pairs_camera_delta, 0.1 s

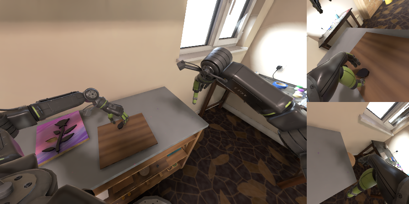R 209 -36 515, 0 77 64, 33 -60 73, 96, tips 15 -12 123, 21 106 124, 4 106 125, -13 107 122, -28 104 102. L -209 123 626, 0 77 63, -100 4 -4, 46, tips 15 -16 125, 23 -77 126, 7 -77 125, -10 -40 66, -21 -39 59. Base. Camera 547, 0 -77 -64

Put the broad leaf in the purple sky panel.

R: position x=+0 y=+0 z=+0 rotation rx=+0.1 ry=+0.0 rz=+0.0 | L: position x=+1 y=+2 z=+2 rotation rx=+0.4 ry=+0.1 rz=-0.1 grip=-1 thumb thumb_x=+0 thumb_y=-1 thumb_z=+0 index index_x=+0 index_y=+1 index_z=+0 middle middle_x=+0 middle_y=+1 middle_z=+0 ring ring_x=+0 ring_y=+0 ring_z=-1 little little_x=+0 little_y=+0 little_z=+0 | base forward=+0 left=+0 turn_left=+0.0
